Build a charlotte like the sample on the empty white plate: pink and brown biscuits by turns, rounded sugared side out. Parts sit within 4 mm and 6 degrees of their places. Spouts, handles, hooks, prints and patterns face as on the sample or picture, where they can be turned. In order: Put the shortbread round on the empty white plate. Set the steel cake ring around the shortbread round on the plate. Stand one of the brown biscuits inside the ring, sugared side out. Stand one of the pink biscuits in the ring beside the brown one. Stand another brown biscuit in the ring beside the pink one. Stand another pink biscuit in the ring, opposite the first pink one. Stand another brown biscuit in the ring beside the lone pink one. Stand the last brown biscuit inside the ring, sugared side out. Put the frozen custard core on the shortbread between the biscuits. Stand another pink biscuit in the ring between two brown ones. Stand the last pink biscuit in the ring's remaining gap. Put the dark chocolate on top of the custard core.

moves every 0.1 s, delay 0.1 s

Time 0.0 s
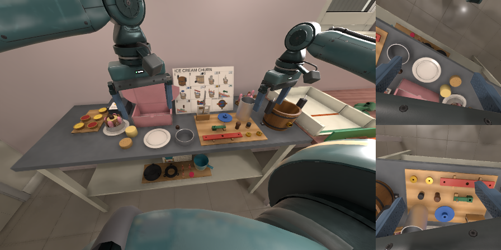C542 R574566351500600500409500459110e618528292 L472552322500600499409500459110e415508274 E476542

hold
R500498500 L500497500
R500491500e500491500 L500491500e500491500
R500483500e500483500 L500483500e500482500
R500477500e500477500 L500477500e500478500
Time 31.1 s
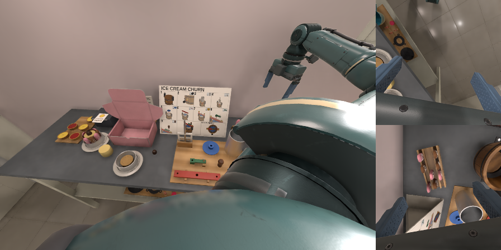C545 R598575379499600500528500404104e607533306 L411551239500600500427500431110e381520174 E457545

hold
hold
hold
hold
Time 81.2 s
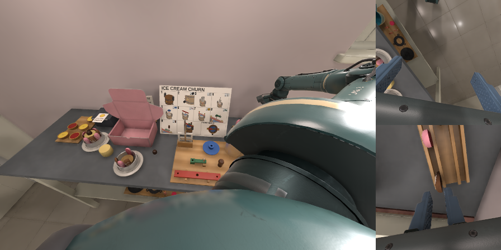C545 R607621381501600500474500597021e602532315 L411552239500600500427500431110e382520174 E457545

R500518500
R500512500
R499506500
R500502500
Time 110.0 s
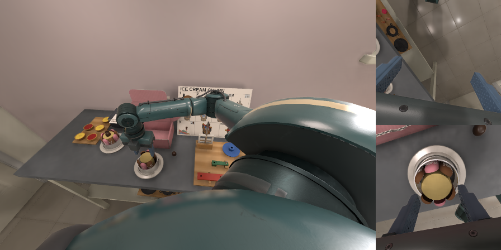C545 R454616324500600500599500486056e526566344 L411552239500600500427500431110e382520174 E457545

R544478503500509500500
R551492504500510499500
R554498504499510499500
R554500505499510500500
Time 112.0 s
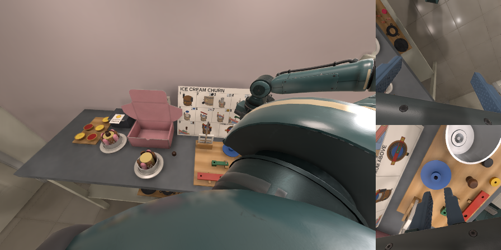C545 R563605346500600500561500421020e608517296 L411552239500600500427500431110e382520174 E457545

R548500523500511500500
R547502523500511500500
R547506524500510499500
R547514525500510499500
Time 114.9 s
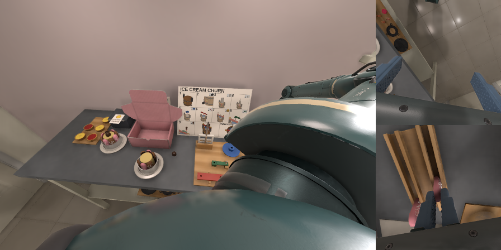C545 R614627373500600500526500403010e605531311 L411552239500600500427500431110e382520174 E457545

hold
R500496500
R500489500
R499474500
R497458499
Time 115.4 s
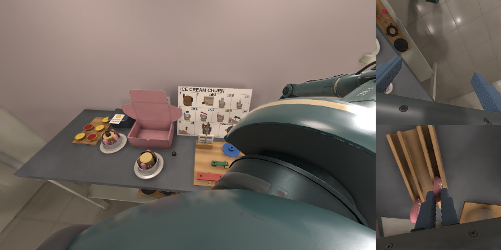C545 R614623373500600500526500403010e605530310 L411552239500600500427500431110e382520174 E457545

R491445495500498500500
R482440491500496500500e508482472
R469443486500493500500e506481473
R457451481500490501500
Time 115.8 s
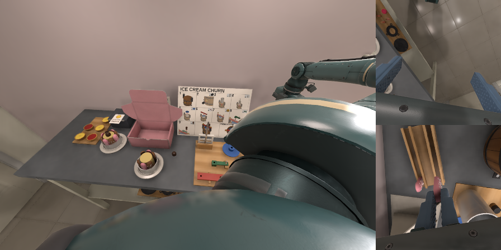C545 R608599370501600501530500405010e608522300 L411552239500600500427500431110e382520174 E457545

R451467478499489501500
R449484478499488500500
R448494479499488500500
R448499479499488501500
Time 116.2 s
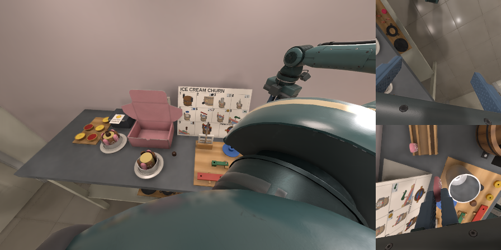C545 R587587361501600500546500411010e609515291 L411552239500600500427500431110e382520174 E457545

R448501479500488501500
R447501479500488501500
R447501480499488501500
R448501481499489501500
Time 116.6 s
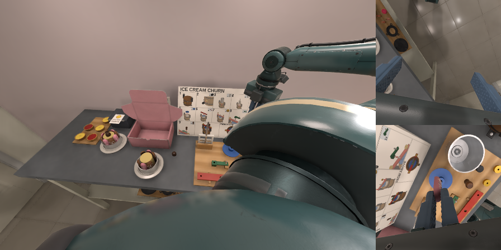C545 R564586351501600501561500421010e608514292 L411552239500600500427500431110e382520174 E457545

R448501481500489501500
R447501482500488501500
R447500484500488500500
R447500484499489500500e484531545
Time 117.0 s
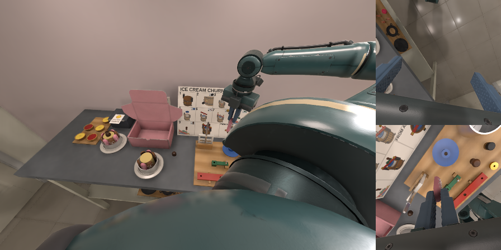C545 R541587343501600501574500433010e606518303 L411552239500600500427500431110e382520174 E457545

R447501484499489501500
R446500485500488501500
R447500486500488500500
R446501486500488500500
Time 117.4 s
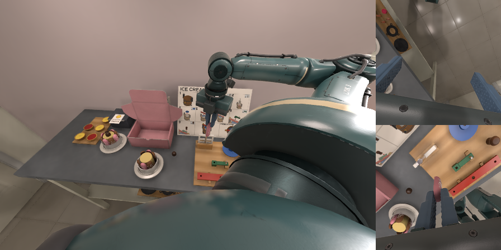C545 R518586336500600500585500448010e595534325 L411552239500600500427500431110e382520174 E457545

R445503487500488500500
R445508487499489500500e436533531
R445519488499489501500e441522521
R445530488500488501500e444517514
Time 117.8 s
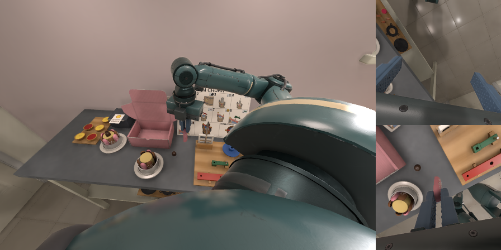C545 R494589330501600500593499463010e568553342 L411551239500600500427500431110e382520174 E457545

R446536488500488500500e446516509
R447536489500488500500e448519503
R452525491500489501500
R459513492500491501500
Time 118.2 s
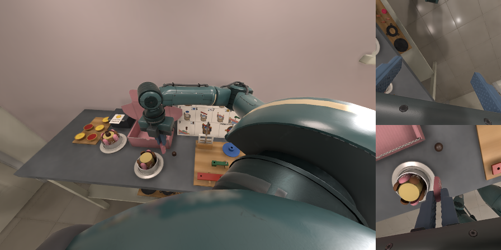C545 R471604325501600500598499480010e544561346 L411552239500600500427500431110e382520174 E457545

R474505495500494501500
R487502497500497501500
R496501499
R499500500
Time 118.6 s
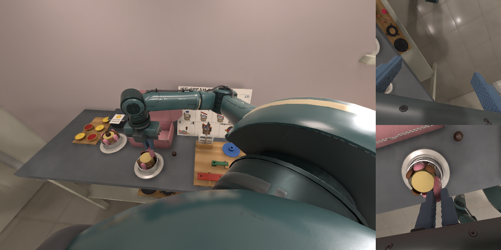C545 R461606324501600500599499488010e531564346 L411552239500600500427500431110e382520174 E457545

hold
hold
R500506500
R501512499
R501520499
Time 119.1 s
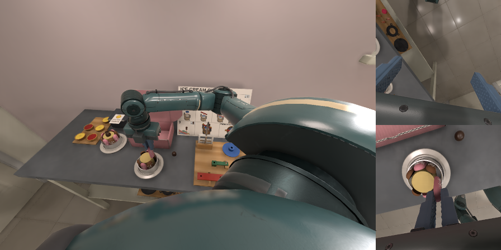C545 R461607324500600500599500488010e531565345 L411552239500600500427500431110e382520174 E457545

R500525500
R500525500
R500522500
R500518500
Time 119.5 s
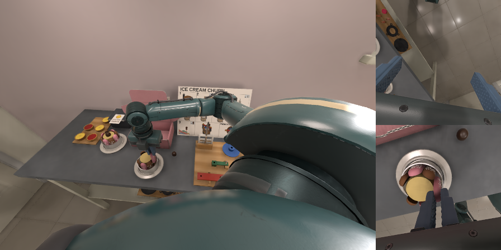C545 R461618323500600500599500488010e532568344 L411552239500600500427500431110e382520174 E457545

R500516500
R500513500
R500510500
R500506500
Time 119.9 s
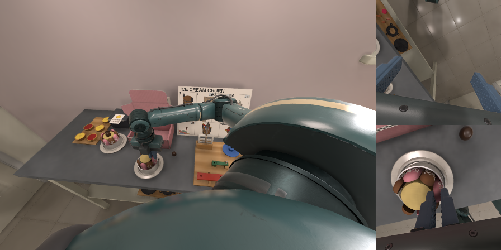C545 R461624324500600500599500488010e533571343 L411552239500600500427500431110e382520174 E457545

R500504500
hold
hold
hold
R500499500500500500506
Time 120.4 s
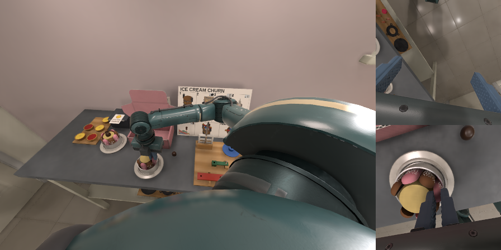C545 R461626323500600500599500488010e533572342 L411552239500600500427500431110e382520174 E457545

hold
R500500500
hold
R500497500
R500492500
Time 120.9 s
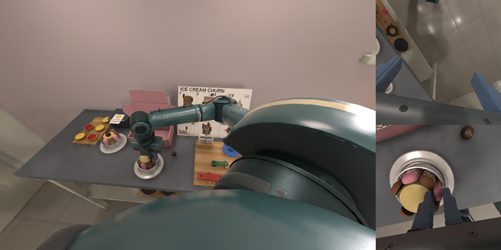C545 R461626323500600500599500488016e533572343 L411552239500600500427500431110e382520174 E457545

R502479500
R505463500500501500500
R515458500500503500504
R529464499500506500500
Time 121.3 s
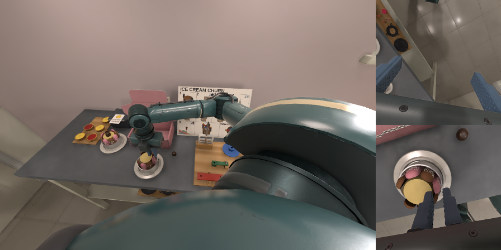C545 R462616323500600500599500487016e534568344 L411552239500600500427500431110e382520174 E457545

R543476499500509500500
R552489499500511500500
R556498500499512500500
R557501501499512499500
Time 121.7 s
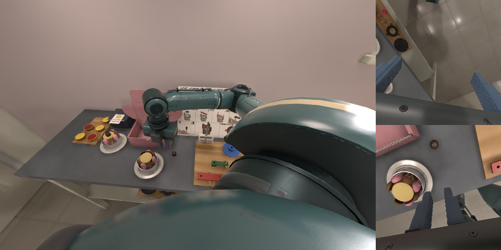C545 R479605323499600501597501475020e550562345 L411552239500600500427500431110e382520174 E457545

R556501502500511499500
R556500504500511500500
R555500506500512500500
R554500509500512499500
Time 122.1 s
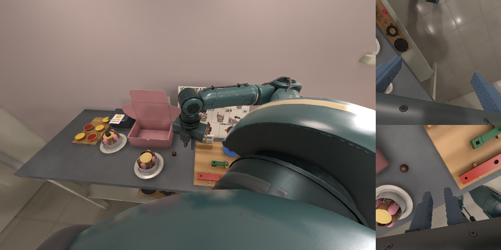C545 R504605324500600500591500458020e578551337 L411552239500600500427500431110e382520174 E457545

R553500511500512499500
R553500513500512500500e537451453
R552499515500512500500e529457452
R551499518500512500500e521464455
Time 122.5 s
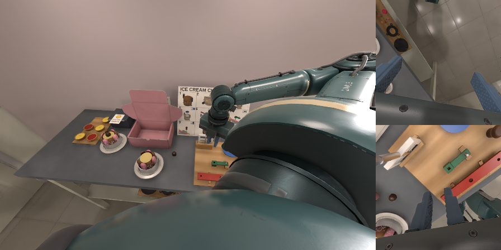C545 R527605328500600500582500442020e599529319 L411552239500600500427500431110e382520174 E457545

R550500521500511499500e514472462
R548500523500511499500
R546500525500512500500
R545500528500512500500
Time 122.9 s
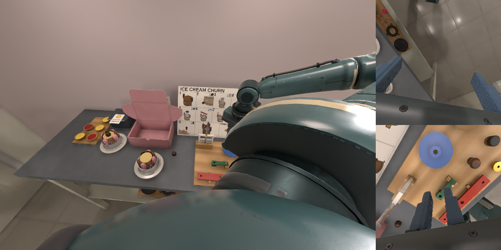C545 R549605337500600500570500429020e605516302 L411552239500600500427500431110e382520174 E457545

R544499531500512499500
R543500532500512499500
R542500534500512500500e502506501
R541500536500511500500e501511507
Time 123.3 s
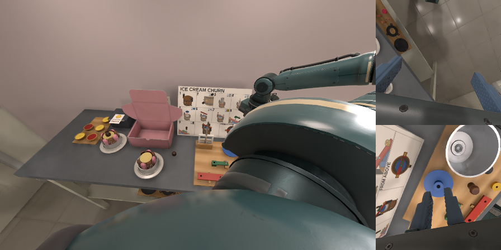C545 R568605351500600500555500417020e606513298 L411552239500600500427500431110e382520174 E457545

R540500538500511499500
R539500540500512499500
R538502540501512500500
R536507539501511500500
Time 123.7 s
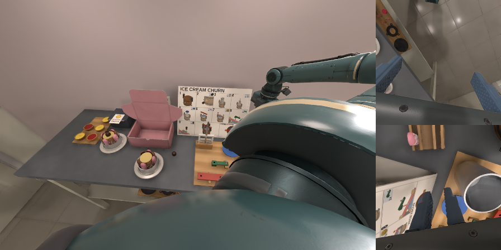C545 R586605368500600499540499408020e606518303 L411552239500600500427500431110e382520174 E457545

R530516533500509499500
R521527524500506499500
R513528514501504499500
R505519506
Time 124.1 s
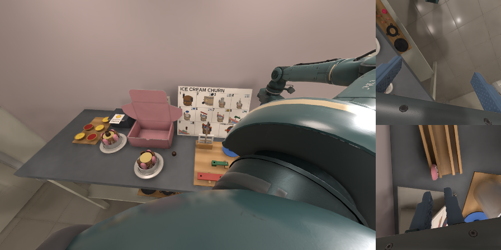C545 R599612382500600499527499404020e602527314 L411551239500600500427500431110e382520174 E457545

R501510501
R500504500500500500500
hold
hold
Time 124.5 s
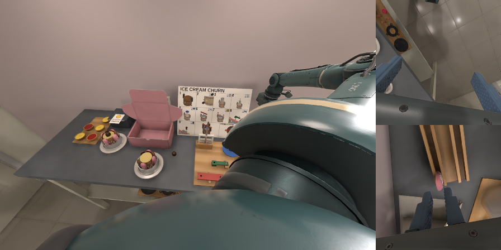C545 R601617384500600500525500403020e601529316 L411552239500600500427500431110e382520174 E457545

R500504499
R500508498
R500513498
R500516499
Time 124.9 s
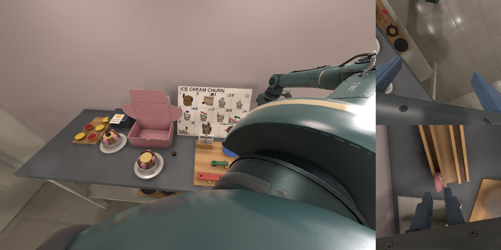C545 R601619383500600500525500403020e601530317 L411552239500600500427500431110e382520174 E457545

R501515500
R501512500
R500509500
R499505500
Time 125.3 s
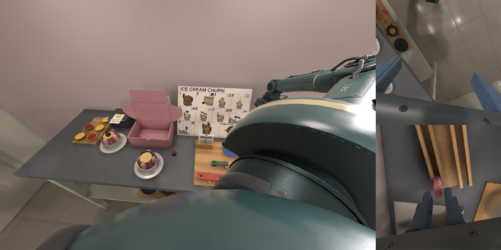C545 R601625383500600500525500403020e599532319 L411552239500600500427500431110e382520174 E457545

R500502500
hold
hold
R500500500500499500489
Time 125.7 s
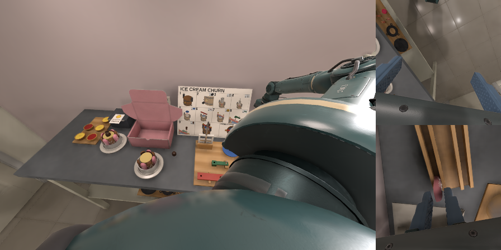C545 R601627383500600500525500403020e599532319 L411552239500600500427500431110e382520174 E457545

hold
hold
hold
hold
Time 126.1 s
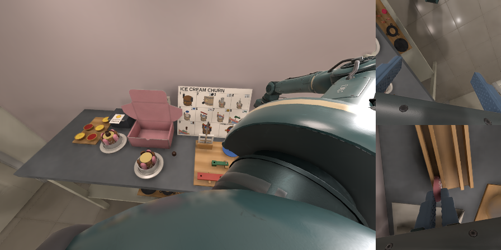C545 R601627383500600500526500403010e599532319 L411552239500600500427500431110e382520174 E457545

hold
R500495500500500500497
R500487499
R499471498500501500500
R495457496500503500500
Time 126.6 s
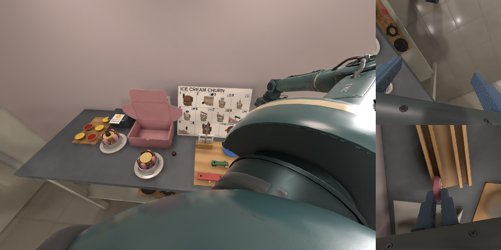C545 R601623383500600500526500403010e600531318 L411552239500600500427500431110e382520174 E457545

R486453488500506500500
R477456479500509500500
R468470471500513500500
R461486465500517500500
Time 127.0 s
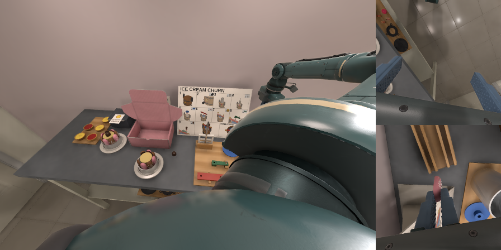C545 R593603376500600501515500401010e604522309 L411552239500600500427500431110e382520174 E457545

R458497464500518500500
R457500464500518501500e502489487
R456501465500518501500
R456501466500517501500
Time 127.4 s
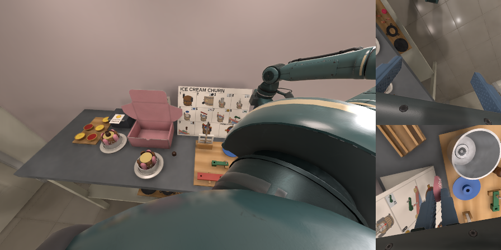C545 R575601360501600501488501401010e606514300 L411552239500600500427500431110e382520174 E457545

R455501468499518501500
R455501470499518500500
R454501472500518500500
R454501473500518501500
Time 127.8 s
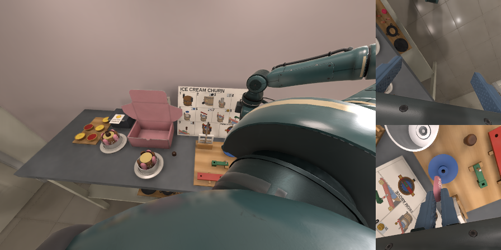C545 R555602346501600500463501407010e605512301 L411552239500600500427500431110e382520174 E457545

R453500475500518501500
R452500478500518501500e492526530
R451501480500518501500
R450501482500518501500
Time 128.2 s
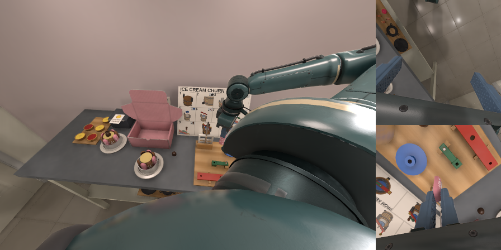C545 R535602335500600501440501420010e602518311 L411552239500600500427500431110e382520174 E457545

R449500483499519500500
R449500486499519500500
R448500489500518501500
R447501490500518501500
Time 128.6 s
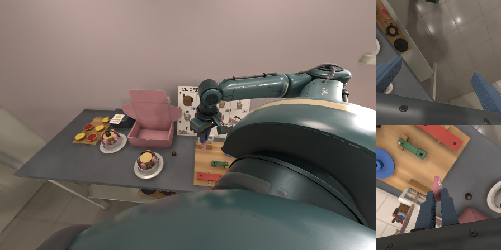C545 R513602328500600500420500440010e590540330 L411552239500600500427500431110e382520174 E457545

R446501491500518500500
R446500493500518500500e436537521
R445500494500518500500e438517518
R445500496500517500500e442503515
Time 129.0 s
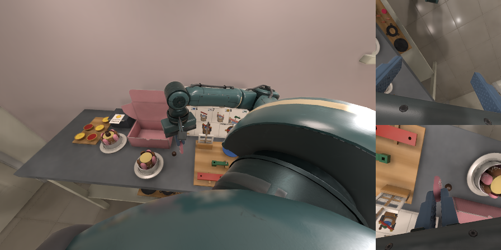C545 R489601325500600500407500464010e563562342 L411552239500600500427500431110e382520174 E457545

R445500498500517501500e443496510
R445500500500517501500e447494506
R444500501500518501500e447496501
R445501501500517501500e450493498
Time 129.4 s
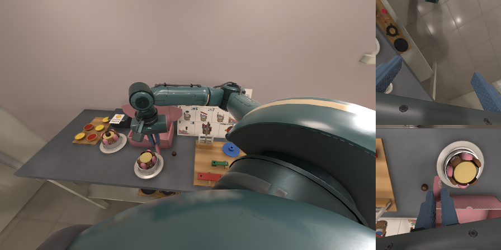C545 R465601325501600500401501489010e537561347 L411552239500600500427500431110e382520174 E457545

R450507502500515501500e457495495
R459511502501513501500
R473510501500509501500
R486505501500504501500
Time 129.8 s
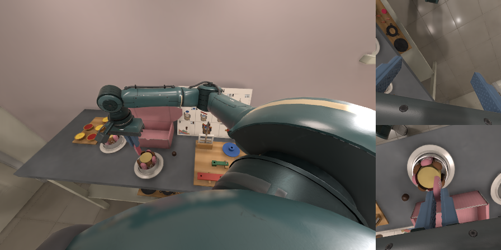C545 R445604325501600500401501511010e517560344 L411552239500600500427500431110e382520174 E457545

hold
hold
hold
hold
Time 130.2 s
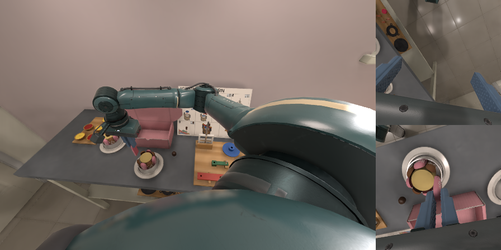C545 R442605326500600500401500513010e514560343 L411551239500600500427500431110e382520174 E457545

R500506500
R500513501500501500500
R501520501
R501525501
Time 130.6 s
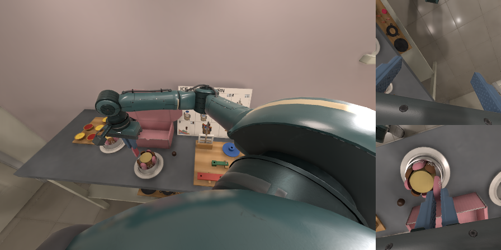C545 R442609326500600500401500514010e515562343 L411551239500600500427500431110e382520174 E457545

R501526500
R500523500
R500519500
R500517500
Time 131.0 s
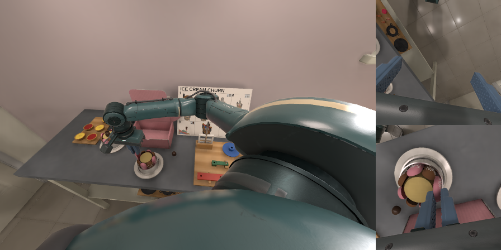C545 R443619326500600500401500514010e516567342 L411551239500600500427500431110e382520174 E457545

R500513500
R500510500
R500506500
R500503500
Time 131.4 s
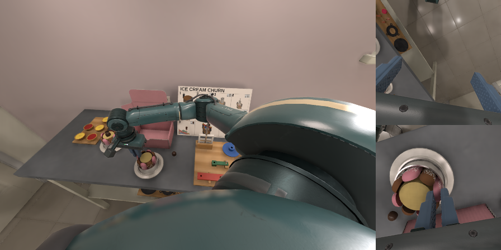C545 R443625326500600500401500514010e516569341 L411551239500600500427500431110e382520174 E457545

R500502500
hold
hold
hold
R500499500500500500506
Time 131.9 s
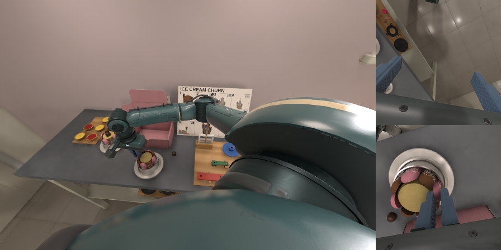C545 R443626326500600500401500514010e516570340 L411551239500600500427500431110e382520174 E457545

hold
hold
hold
R500498500
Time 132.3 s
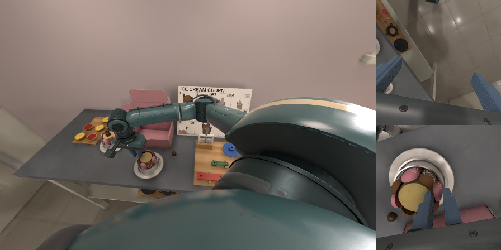C545 R443625326500600500401500514016e516570340 L411551239500600500427500431110e382520174 E457545

R501493500500499500500
R506491502501497500500
R514494505502493500500e512492507
R526498509505487499522
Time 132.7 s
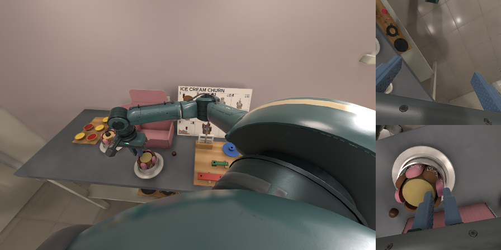C545 R445623327500600501401500510016e517569341 L411552239500600500427500431110e382520174 E457545

R538499513507481500500
R545500515508477501500
R548500516509476501500
R547502515509476501500
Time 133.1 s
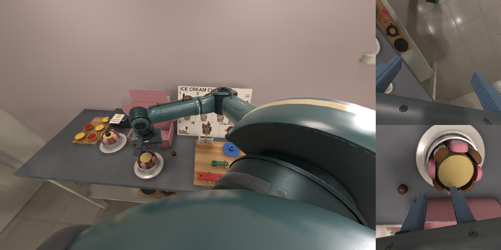C545 R462622332497599512402499480038e532565345 L411551239500600500427500431110e382520174 E457545

R545505515508477502500
R537512512506481502500
R526521508504487502500
R515523505502492501500e517499495
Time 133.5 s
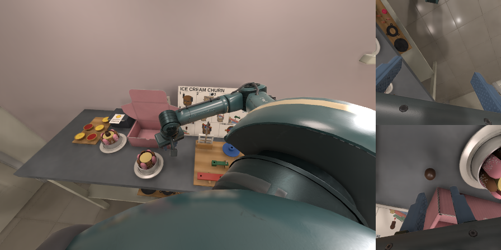C545 R479626338488597521413500451038e556560345 L411551239500600500427500431110e381520174 E457545

R505516502e505501498
R501509501e499501500
hold
hold
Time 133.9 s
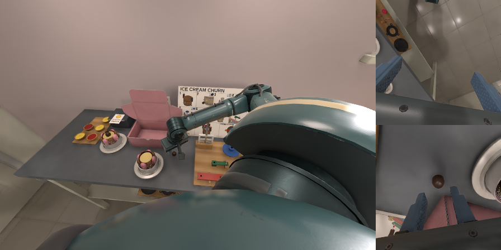C545 R482632339487597521415500447038e560560343 L411552239500600500427500431110e382520174 E457545

hold
hold
R499504500501500500500
R499510500
R499516502
